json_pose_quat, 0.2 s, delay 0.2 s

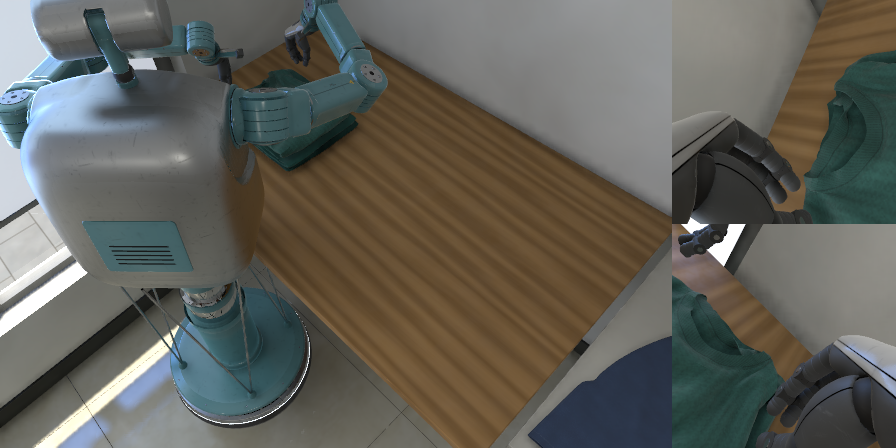R 580 -242 950, -7 -7 -100, 67 74 -10, 16, tips 15 32 124, 21 62 126, 4 63 125. L 494 -35 936, -11 -4 -99, -98 -17 11, 17, tips 15 -30 124, 21 -62 125, 4 -63 125. Base. Camera -694 -447 1888, 59 7 -80, 4 -100 -6
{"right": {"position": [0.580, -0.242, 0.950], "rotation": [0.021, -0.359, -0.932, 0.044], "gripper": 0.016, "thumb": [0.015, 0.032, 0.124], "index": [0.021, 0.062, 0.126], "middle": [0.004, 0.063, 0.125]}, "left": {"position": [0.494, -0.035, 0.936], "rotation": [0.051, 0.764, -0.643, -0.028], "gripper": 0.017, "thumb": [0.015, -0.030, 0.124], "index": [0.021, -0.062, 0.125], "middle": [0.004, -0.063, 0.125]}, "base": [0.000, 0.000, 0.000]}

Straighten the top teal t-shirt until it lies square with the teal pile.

{"right": {"position": [0.600, -0.209, 0.916], "rotation": [0.013, -0.396, -0.918, 0.027], "index": [0.021, 0.063, 0.125]}, "left": {"position": [0.491, -0.047, 0.910], "rotation": [0.033, 0.819, -0.572, -0.020], "gripper": 0.016, "index": [0.021, -0.063, 0.125]}}
